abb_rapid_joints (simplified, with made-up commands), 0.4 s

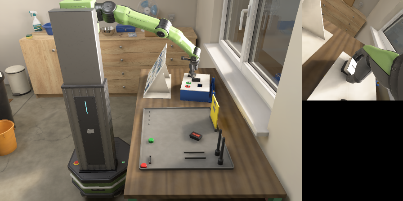R joints -51 72 44 38 80, 166 -713 99, -1 -2 -100, 98 -18 0, 45, tips 15 14 124, 24 74 125, 6 75 124, -10 42 59. Torso joints 801. Base. Camera -1495 -432 825, 87 1 -49, 0 -100 -2
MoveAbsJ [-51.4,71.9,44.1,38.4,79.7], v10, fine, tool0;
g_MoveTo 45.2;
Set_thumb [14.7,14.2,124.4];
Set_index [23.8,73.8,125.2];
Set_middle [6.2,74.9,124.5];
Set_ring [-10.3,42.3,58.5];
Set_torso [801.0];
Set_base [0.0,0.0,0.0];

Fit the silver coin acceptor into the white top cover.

MoveAbsJ [-51.3,71.9,43.9,38.5,79.8], v10, fine, tool0;
g_MoveTo 49.1;
Set_thumb [14.7,11.2,124.5];
Set_index [23.8,76.4,125.1];
Set_middle [6.2,77.1,124.6];
Set_ring [-10.3,42.2,57.8];
Set_torso [798.6];
